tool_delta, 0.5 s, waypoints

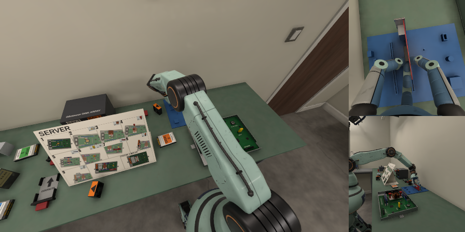R 44 656 609, 59 80 11, -29 33 -90, 0, tips 0 -8 144, 9 7 146, -3 2 145. Base. Camera 695, 0 79 61, 100 0 0

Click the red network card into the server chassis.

R499501502500500500519t500515491i476481476m517498490 B500500500
